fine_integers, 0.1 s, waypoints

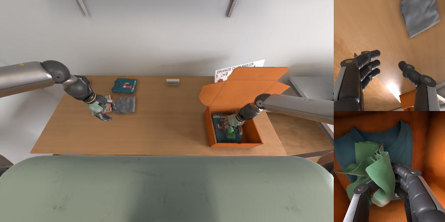R 411 -418 885, 0 9 -100, 6 99 9, 1, tips 0 -9 145, 23 2 146, 0 10 149, -23 -3 145. L 434 330 1053, 6 -14 -99, 86 -49 12, 39, tips 0 29 145, 23 -28 147, 0 -28 147, -23 -28 147. Base. Head 0 60. Camera 121 0 1621, 49 0 -87, 0 -100 0
41118,-41836,88537,-936,-31320,-1420,89,0,-895,14536,2303,172,14620,0,963,14871,-2303,-326,14512,43378,33045,105329,25943,14971,-293,3875,0,2890,14524,2303,-2764,14664,0,-2755,14677,-2303,-2750,14660,0,0,0,14,10510

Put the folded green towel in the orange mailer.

41116,-41840,88544,-939,-31321,-1419,0,0,403,13949,2303,-260,14427,0,-244,14376,-2303,-601,14375,43365,33024,105338,25934,14963,-301,3896,0,2907,14520,2303,-2678,14654,0,-2670,14667,-2303,-2666,14650,1,44,3,-24,10496
